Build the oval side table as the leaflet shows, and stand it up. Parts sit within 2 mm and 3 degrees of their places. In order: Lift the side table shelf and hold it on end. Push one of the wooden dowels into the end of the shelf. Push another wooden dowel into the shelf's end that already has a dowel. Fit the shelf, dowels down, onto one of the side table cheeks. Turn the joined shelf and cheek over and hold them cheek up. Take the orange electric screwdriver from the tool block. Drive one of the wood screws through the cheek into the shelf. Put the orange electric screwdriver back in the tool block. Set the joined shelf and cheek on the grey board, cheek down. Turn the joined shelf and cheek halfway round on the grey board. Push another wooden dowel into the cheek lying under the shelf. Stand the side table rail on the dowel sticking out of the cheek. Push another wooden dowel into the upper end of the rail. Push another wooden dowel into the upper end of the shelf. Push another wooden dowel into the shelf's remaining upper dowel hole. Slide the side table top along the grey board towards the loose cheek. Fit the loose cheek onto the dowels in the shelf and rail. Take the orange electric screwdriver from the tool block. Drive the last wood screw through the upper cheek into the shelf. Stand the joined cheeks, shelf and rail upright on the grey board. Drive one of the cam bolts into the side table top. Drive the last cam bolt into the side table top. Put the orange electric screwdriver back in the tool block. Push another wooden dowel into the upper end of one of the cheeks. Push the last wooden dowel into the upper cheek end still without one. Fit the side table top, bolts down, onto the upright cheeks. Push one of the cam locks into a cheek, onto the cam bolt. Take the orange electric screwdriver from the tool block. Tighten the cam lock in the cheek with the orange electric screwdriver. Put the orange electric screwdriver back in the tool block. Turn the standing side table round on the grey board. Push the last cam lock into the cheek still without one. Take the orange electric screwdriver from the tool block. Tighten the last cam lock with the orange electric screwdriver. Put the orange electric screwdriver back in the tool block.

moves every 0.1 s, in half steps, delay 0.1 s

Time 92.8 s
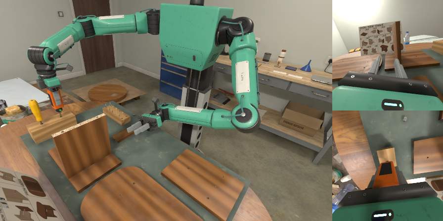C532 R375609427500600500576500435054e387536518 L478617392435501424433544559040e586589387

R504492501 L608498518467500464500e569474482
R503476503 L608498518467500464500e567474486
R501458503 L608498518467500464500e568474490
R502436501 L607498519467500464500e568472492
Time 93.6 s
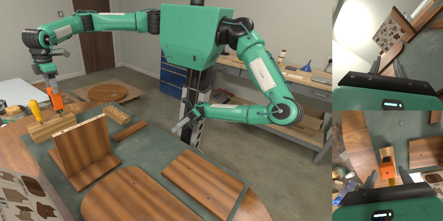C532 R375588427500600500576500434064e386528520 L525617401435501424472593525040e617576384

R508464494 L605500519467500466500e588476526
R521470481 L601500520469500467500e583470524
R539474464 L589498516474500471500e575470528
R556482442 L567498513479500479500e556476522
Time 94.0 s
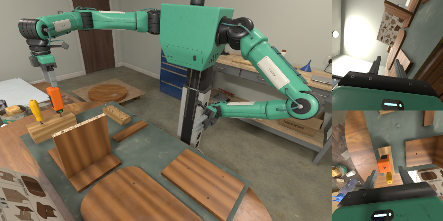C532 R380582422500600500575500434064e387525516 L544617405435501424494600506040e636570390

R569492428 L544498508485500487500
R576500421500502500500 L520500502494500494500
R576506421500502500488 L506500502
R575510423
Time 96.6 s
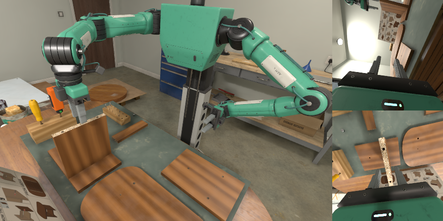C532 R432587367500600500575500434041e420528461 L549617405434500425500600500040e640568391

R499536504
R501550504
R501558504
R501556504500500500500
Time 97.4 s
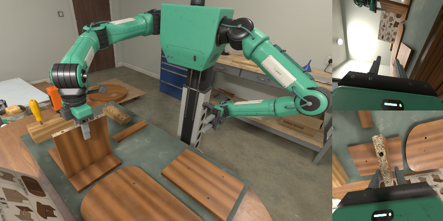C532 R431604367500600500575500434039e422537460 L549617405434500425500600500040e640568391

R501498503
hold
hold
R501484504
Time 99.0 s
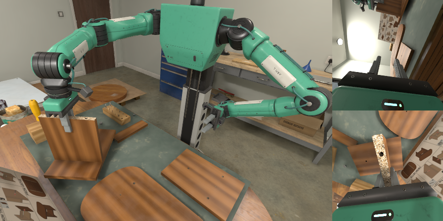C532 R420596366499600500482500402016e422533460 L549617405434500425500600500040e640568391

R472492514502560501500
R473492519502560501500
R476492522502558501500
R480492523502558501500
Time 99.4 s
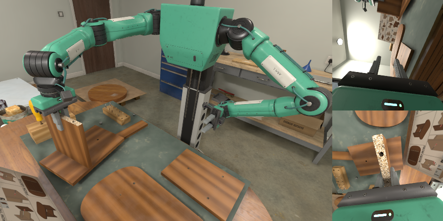C532 R415596368500600500444500417016e419533462 L549617405434500425500600500040e640568391

R481492526502560501500
R485492529502560501500
R488492532503560499500
R490492530503558499500
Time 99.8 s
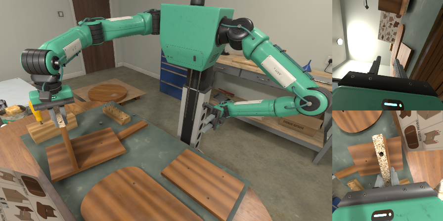C532 R411596372499600500412499452016e414533467 L549617405434500425500600500040e640568391

R490492530503560499500
R493492529500560500500
R495492530500560500500e482494524
R499492529501558498500e484492516
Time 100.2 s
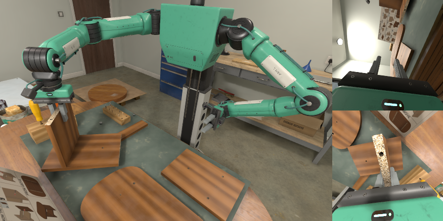C532 R409596379499600500400499503016e409533473 L549617405434500425500600500040e640568391

R504490527503558499500e489498513
R505492525503560499500e491502516
R505490523501560498500
R505498525499552497500
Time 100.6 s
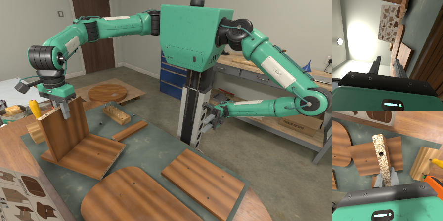C532 R409596383500600501412499548016e405532477 L549617405434500425500600500040e640568391

R503506522501542498500
R502512513501526498500
R502520507499510497500
R503522503
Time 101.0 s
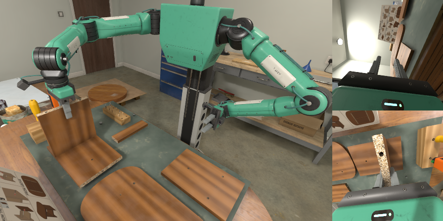C532 R410600386500600501424499565016e404535479 L549617405434500425500600500040e640568391

R501518504498502499500
R501508503
hold
hold
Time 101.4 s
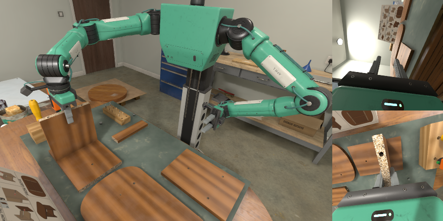C532 R410604386500600500425500566016e404536479 L549617405434500425500600500040e640568391

hold
R501494503
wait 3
R501492503
hold
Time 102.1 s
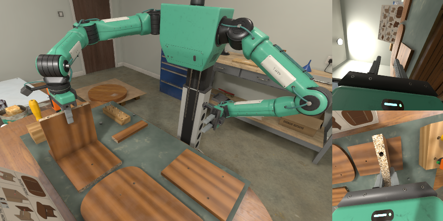C532 R410604386500600500425500566016e404536479 L549617405434500425500600500040e640568391

hold
hold
R501498504500500500518
hold
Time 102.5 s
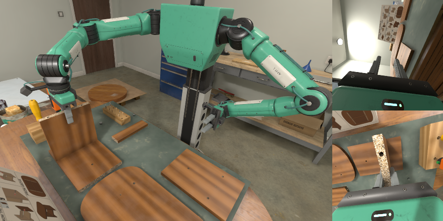C532 R410604386500600500425500566016e404536479 L549617405434500425500600500040e640568391

R501500504500500500500
hold
R499498504
R499478504
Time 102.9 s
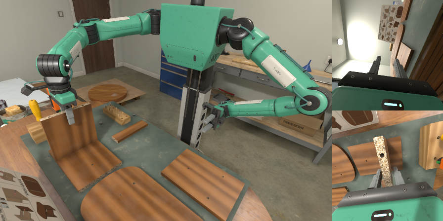C532 R410604386500600500425500566034e404536479 L549617405434500425500600500040e640568391

R501456504
R503434509
R508418519
R521420545
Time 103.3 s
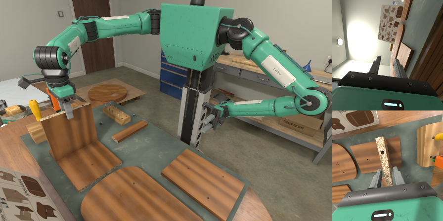C532 R411593387500600500425500566034e402530481 L549617405434500425500600500040e640568391

R534436572
R543466589
R546494594
R542524585
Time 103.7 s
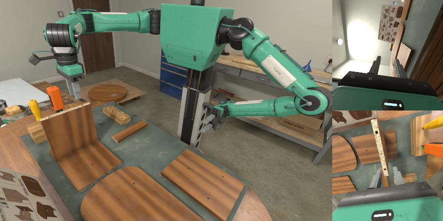C532 R420582405500600499425500566034e394526495 L549617406434500425500600500040e640568391

R536544570502500501486
R529550555
R522546543
R522548543
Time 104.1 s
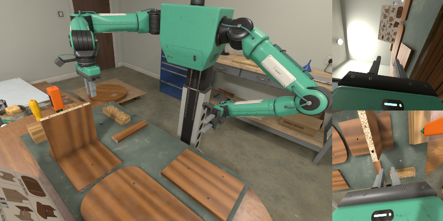C532 R426593417499600500425499566020e391531503 L549617405434500425500600500040e640568391

R524556550
R530566558e492526533
R532574563
R535578568
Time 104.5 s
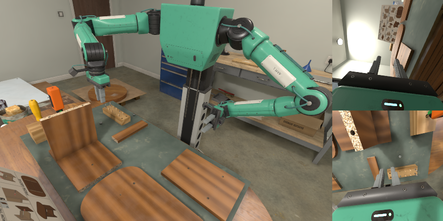C532 R431605427499600500425500566020e389537510 L549617405434500425500600500040e640568391

R533578567
R534576565
R531570560
R526556550
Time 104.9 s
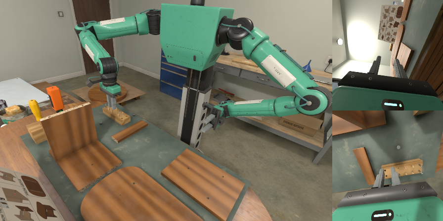C532 R439624443499600500425499566020e389546518 L549617406434500425500600500040e640568391

R518538535
R509518518
R504506508
hold
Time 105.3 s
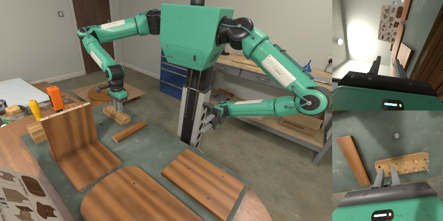C532 R442630447499600500425499566020e389549520 L549617406434500425500600500040e640568391

hold
R496510499499498497500e501498496
R492522498
R494526498500498500500
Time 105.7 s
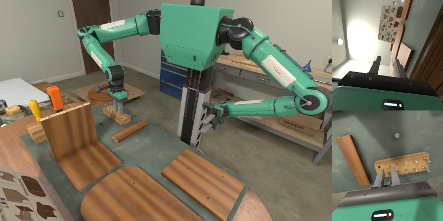C532 R441632447500600500424500565020e389549520 L549617405434500425500600500040e640568391

R499524502
R499514502
hold
hold
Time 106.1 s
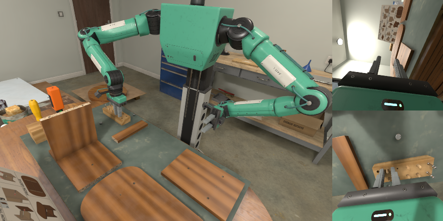C532 R441636447500600500424500565020e390551519 L549617405434500425500600500040e640568391

R501498503500500500480
hold
hold
hold
R501494503
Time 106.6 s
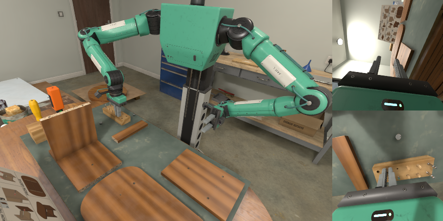C532 R441636447500600500424500565006e390551519 L549617405434500425500600500040e640568391

R501478503
R500458500
R499440491
R497428478
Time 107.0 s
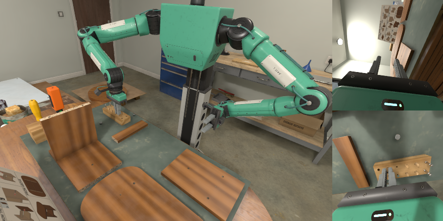C532 R441630446500600500424500565006e389548520 L549617406434500425500600500040e640568391

R496420461
R496416446e501460458
R496416440e503456453
R495418437
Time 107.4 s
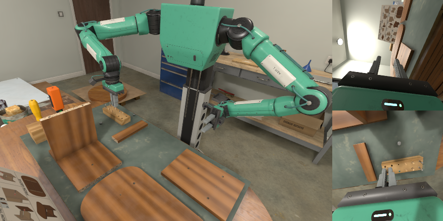C532 R439610435500600500424500565006e389539512 L549617405434500424500600500040e640568391

R494426433
R493434424
R492450413
R491468405
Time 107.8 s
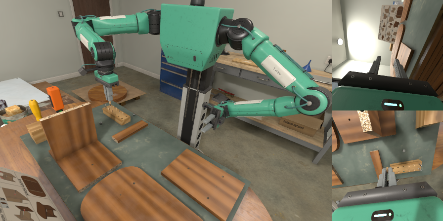C532 R438597420500600500424500565006e393533499 L549617406434500425500600500040e640568391

R491490403
R491506403
R492526407
R493544412
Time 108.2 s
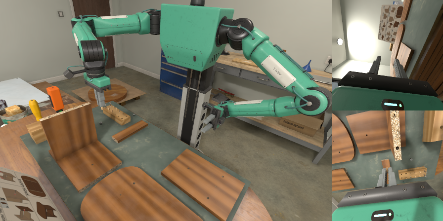C532 R436595398501600501424500565006e402534482 L549617405434500424500600500040e640568391

R492562420
R493572429
R493582437
R493586443
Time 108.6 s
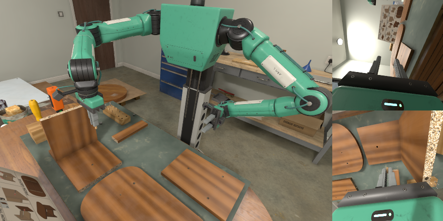C532 R435609380501600501424500565006e414542469 L549617405434500424500600500040e640568391

R494584448
R494578452
R497562463
R497542478497500501500
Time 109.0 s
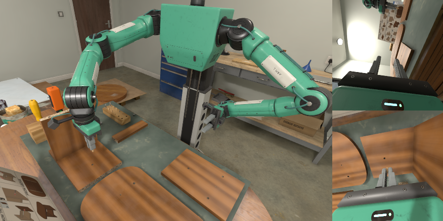C532 R434627368501600501424500565006e428551458 L549617405434500424500600500040e640568391

R496522492
R497506501
hold
hold
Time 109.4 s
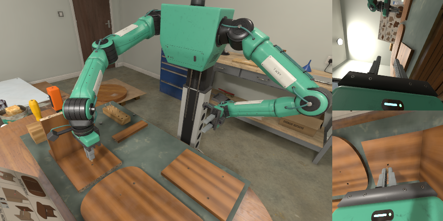C532 R434631366500600500424500565006e431552457 L549617406434500425500600500040e640569391

R497502503
R493508502
R496512501
R499512502500502500500
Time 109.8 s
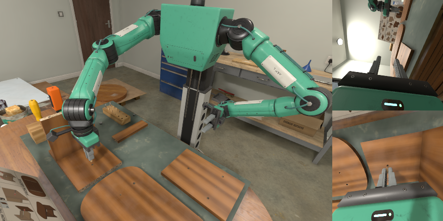C532 R433632366500600500424500565006e433553456 L549617405434500425500600500040e640568391

R501510504
R499510504
R500510506
R504510508
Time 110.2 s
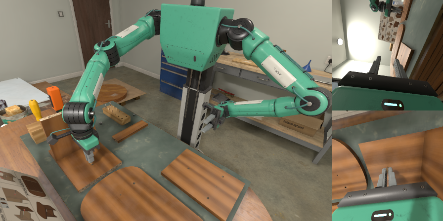C532 R433636366500600500424500565006e434555456 L549617405434500425500600500040e640568391

R501512504
R499514502
R499510504
hold
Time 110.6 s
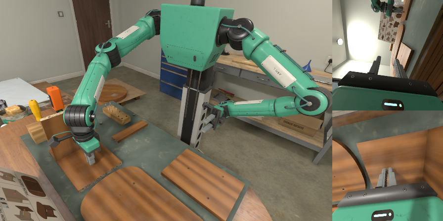C532 R433638366500600500424500565006e435556456 L549617405434500425500600500040e640568391

hold
R501500504
R499500504500500500510
R499500504498500499508
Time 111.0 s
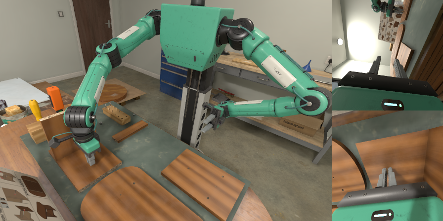C532 R433638366500600500424500565010e436556456 L549617405434500425500600500040e640568391

hold
R501496504500500500500
R501494504
R501484504
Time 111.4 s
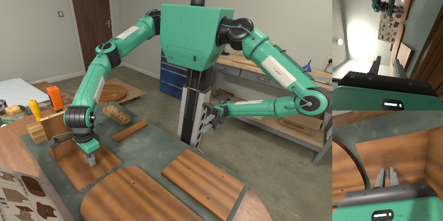C532 R433638366500600500424500565014e435556456 L549617405434500425500600500040e640568391

R501474504
R499470504
R499474504 L499498504
R501482504
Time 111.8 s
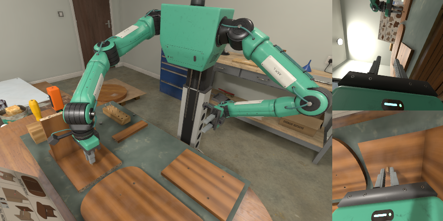C532 R433634366500600500424500565014e432553457 L549617405434500425500600500040e640569391

hold
hold
R499498504500500500486
hold
R501498504
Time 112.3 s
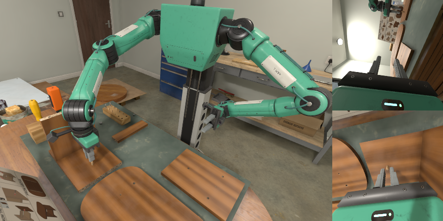C532 R433633366500600500424500565014e432553457 L549617405434500425500600500040e640569391

hold
hold
hold
R499500504
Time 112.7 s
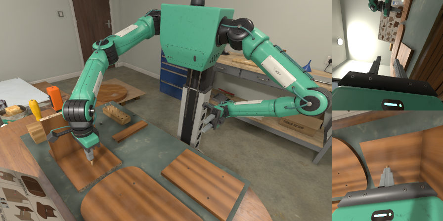C532 R433633366500600500424500565000e432553457 L549617405434500425500600500040e640569391

R499508504
R501516504
R501522503
R501524503
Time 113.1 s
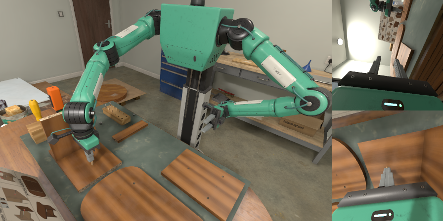C532 R433636366500600500424500565000e434555456 L549617406434500425500600500040e640569391

R501526503
R501530504
R499530504
hold
